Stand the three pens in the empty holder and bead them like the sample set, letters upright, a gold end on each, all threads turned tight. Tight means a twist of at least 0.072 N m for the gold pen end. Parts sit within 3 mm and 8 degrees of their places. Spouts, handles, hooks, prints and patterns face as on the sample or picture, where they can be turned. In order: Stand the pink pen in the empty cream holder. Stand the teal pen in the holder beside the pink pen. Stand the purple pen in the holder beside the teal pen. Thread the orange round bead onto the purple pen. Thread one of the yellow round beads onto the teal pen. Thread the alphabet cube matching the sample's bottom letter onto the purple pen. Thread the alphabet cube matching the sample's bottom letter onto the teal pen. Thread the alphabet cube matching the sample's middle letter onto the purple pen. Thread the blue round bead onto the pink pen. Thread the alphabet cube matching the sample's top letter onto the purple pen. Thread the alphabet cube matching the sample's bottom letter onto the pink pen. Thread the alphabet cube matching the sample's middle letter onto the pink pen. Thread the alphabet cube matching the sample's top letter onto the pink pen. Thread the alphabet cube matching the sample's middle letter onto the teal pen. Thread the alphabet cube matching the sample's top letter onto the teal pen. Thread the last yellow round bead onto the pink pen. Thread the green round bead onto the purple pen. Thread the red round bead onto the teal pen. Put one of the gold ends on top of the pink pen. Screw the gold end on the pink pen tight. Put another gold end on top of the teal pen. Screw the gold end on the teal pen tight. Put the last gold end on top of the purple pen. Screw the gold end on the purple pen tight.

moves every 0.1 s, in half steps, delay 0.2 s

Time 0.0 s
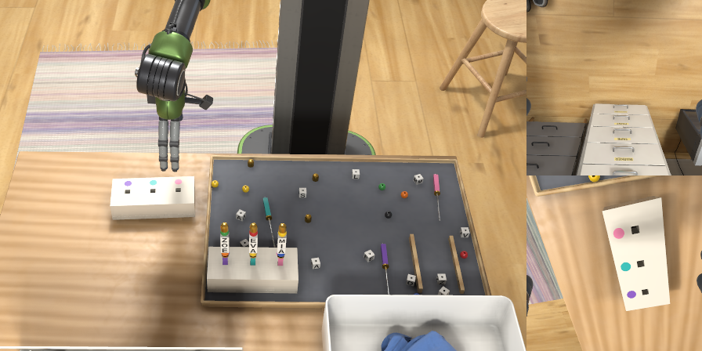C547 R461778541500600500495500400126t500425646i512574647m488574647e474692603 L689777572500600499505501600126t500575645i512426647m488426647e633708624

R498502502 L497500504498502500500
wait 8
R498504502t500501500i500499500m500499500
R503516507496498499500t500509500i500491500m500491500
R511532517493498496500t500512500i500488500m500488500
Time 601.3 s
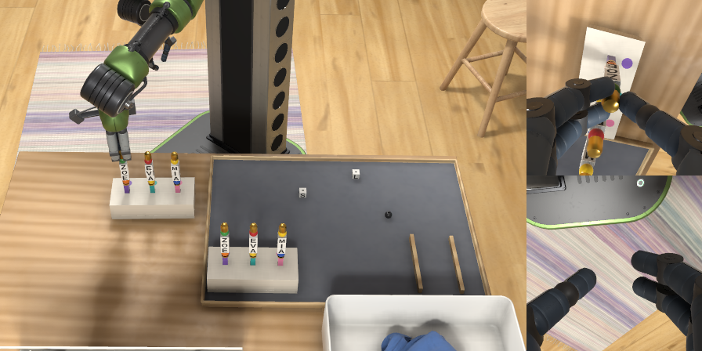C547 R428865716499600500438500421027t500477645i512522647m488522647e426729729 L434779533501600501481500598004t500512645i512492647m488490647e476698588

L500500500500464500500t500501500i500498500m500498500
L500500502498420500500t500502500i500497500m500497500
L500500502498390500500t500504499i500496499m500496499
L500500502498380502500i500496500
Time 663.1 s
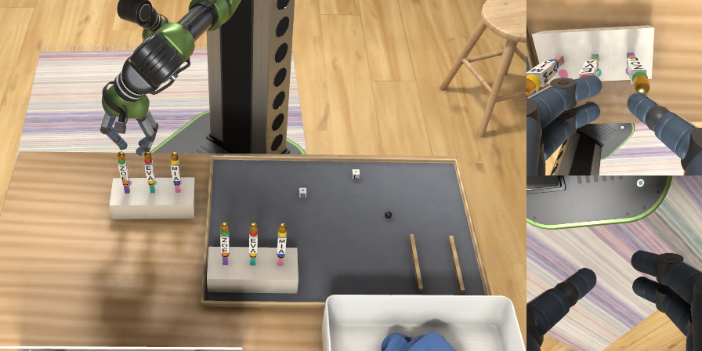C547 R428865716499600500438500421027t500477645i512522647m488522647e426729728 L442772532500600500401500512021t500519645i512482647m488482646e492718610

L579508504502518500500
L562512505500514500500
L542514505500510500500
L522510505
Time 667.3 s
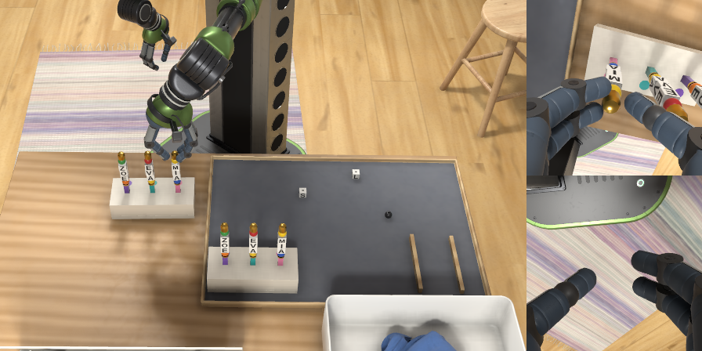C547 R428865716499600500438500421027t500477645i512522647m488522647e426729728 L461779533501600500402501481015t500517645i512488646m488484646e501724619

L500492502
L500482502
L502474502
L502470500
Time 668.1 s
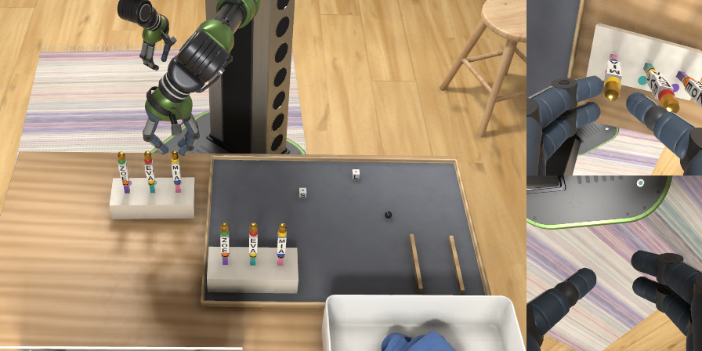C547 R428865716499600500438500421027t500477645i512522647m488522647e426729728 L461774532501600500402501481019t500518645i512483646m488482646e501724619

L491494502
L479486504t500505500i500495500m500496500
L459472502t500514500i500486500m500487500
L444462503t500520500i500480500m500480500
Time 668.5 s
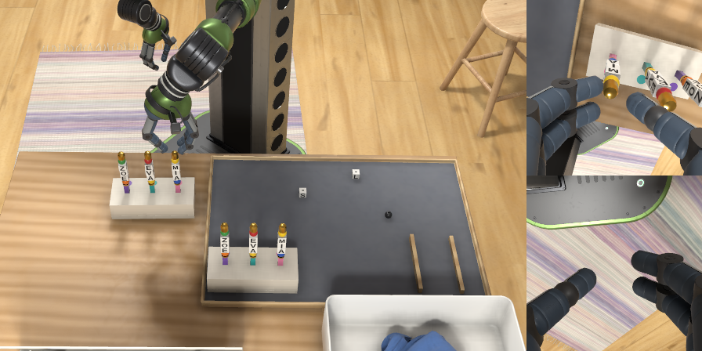C547 R428865716499600500438500421027t500477645i512522647m488522647e426729728 L460773532501600500402501481019t500518645i512483646m488482646e501723619

L434456503
L436456503500500502500i500490500m500490500
L449464502
L463474502
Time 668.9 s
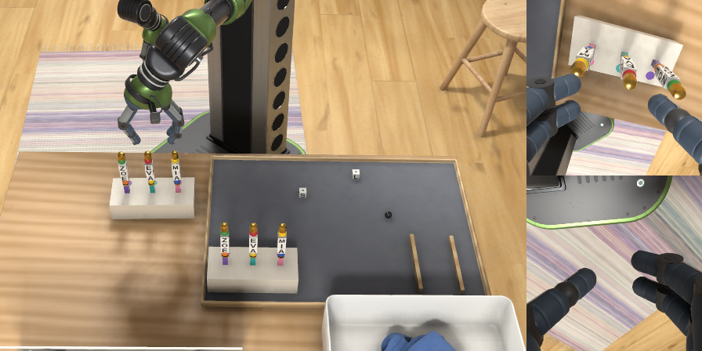C547 R428865716499600500438500421027t500477645i512522647m488522647e426729728 L450766533501600500402501481055t500537645i512465646m488464647e497722617

L479486502
hold
hold
hold
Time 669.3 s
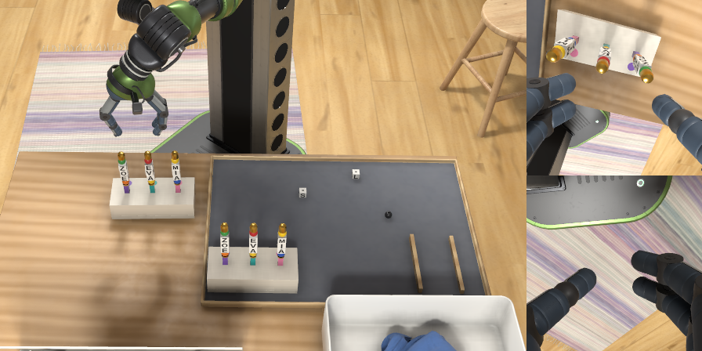C547 R428865716499600500438500421027t500477645i512522647m488522647e426729728 L444762533500600500402500481059t500539645i512462646m488462647e494721615

hold
L502500502
hold
hold
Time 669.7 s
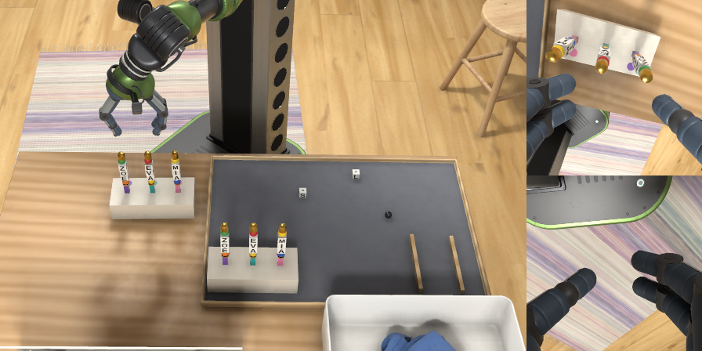C547 R428865716499600500438500421027t500477645i512522647m488522647e426729728 L444762533500600500402500481059t500539645i512462646m488462647e494721615

hold
hold
hold
hold
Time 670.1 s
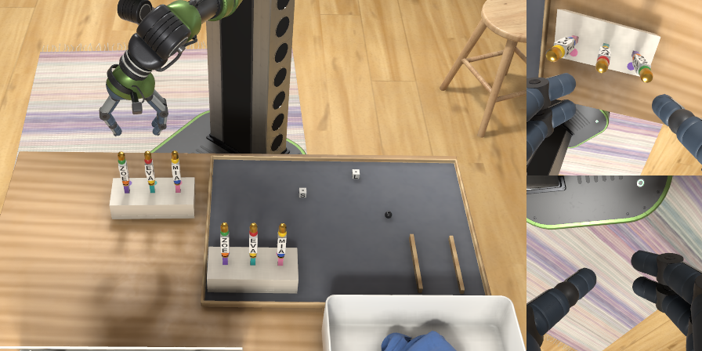C547 R428865716499600500438500421027t500477645i512522647m488522647e426729728 L444762533500600500402500481059t500539645i512462646m488462647e494721615

done
